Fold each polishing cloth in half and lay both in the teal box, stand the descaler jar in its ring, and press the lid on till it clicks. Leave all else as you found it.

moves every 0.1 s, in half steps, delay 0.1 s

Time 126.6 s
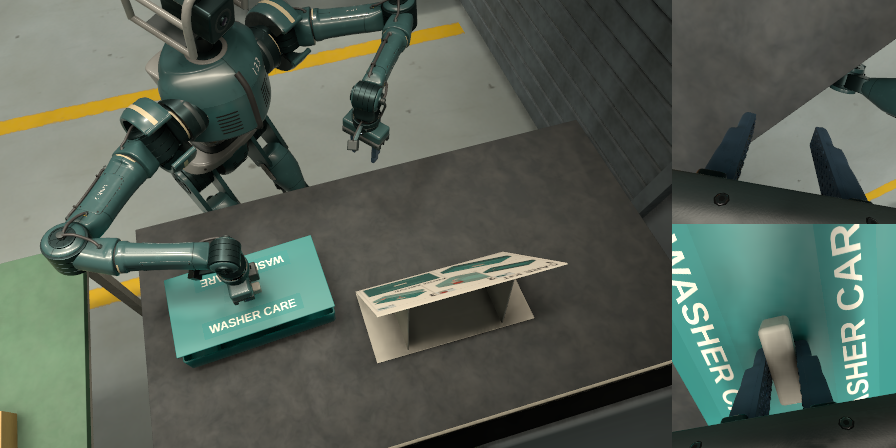C562 R437772345500600500468500595021e362709346 L510759436500600500419500559050e533708507

hold
R502512501
R502526501
R500536500
R500538500
R497532500
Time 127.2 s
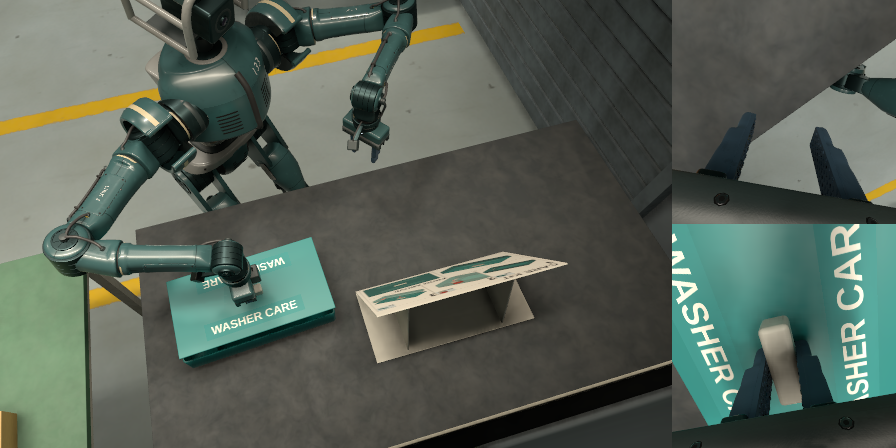C562 R437777345500600500468500595021e363710346 L510759435500600500419500559050e533708507

R500526500
R500520500
R500518500
hold
R500506503500500500500
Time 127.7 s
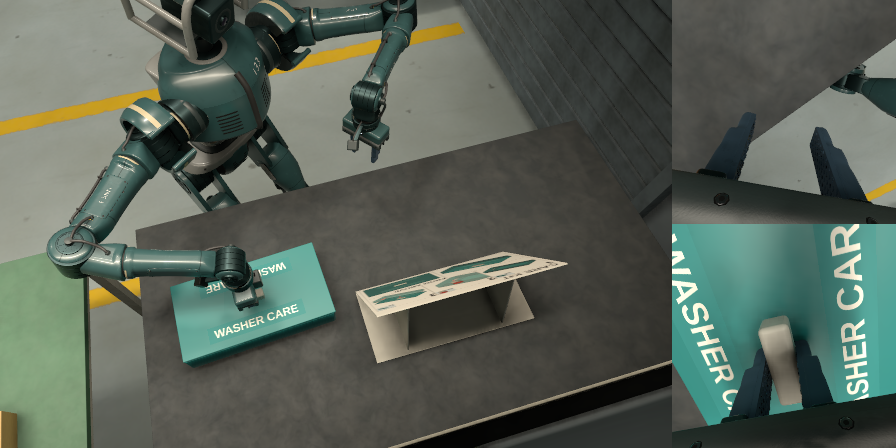C562 R437783345500600500468500595022e364712345 L510759435500600500419500559050e533708507

hold
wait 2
R500514500
R499522502
R499530502
R499536502
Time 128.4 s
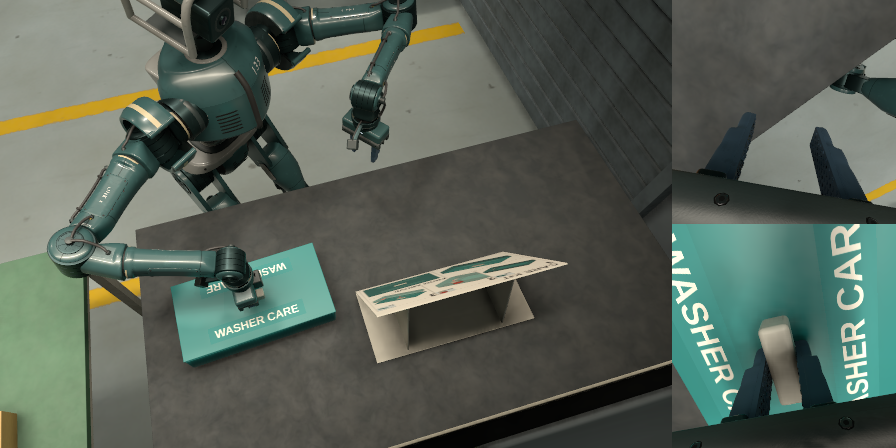C562 R437784345500600500468500595021e364712345 L510759436500600500419500559050e533708507

R499536502
hold
hold
R499526502
R499514502
R499502502
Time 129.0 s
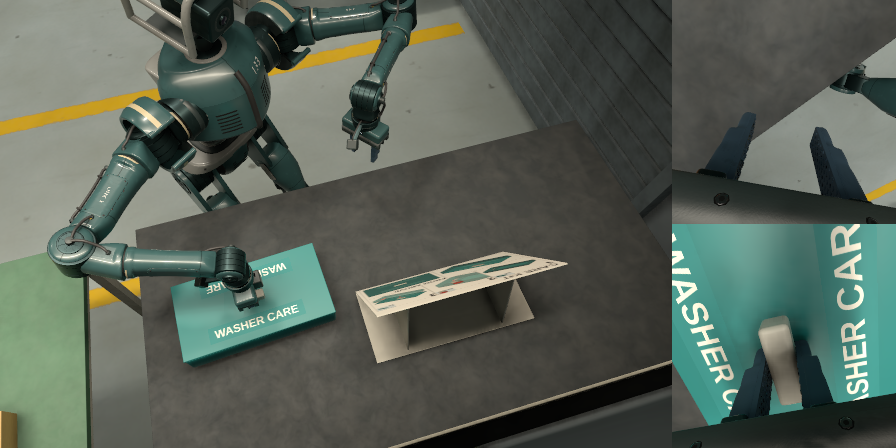C562 R437784345500600500468500595021e364712345 L510759436500600500419500559050e533708507

R499492502
R499490502
hold
hold
hold
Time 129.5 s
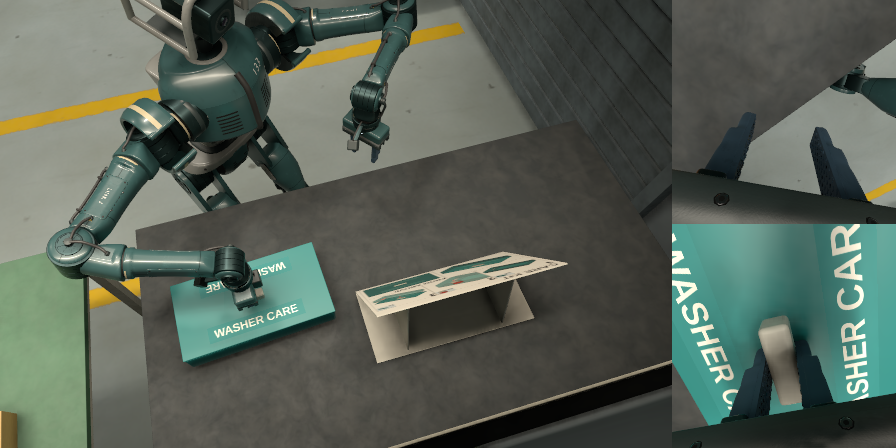C562 R436783345500600500468500595021e363713345 L510759435500600500419500559050e533708507

R503500500
R502504501500500500520
R500504500
hold
hold
R499500502500500500503
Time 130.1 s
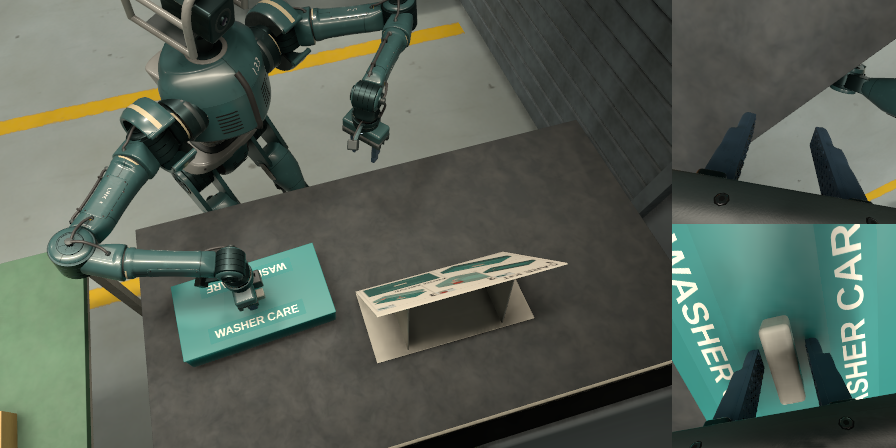C562 R437784345500600500468500595041e364712345 L510759436500600500419500559050e533708507

R499484502
R500464500500500500505
R496440502
R493424507e488482506
R486414512e481480509
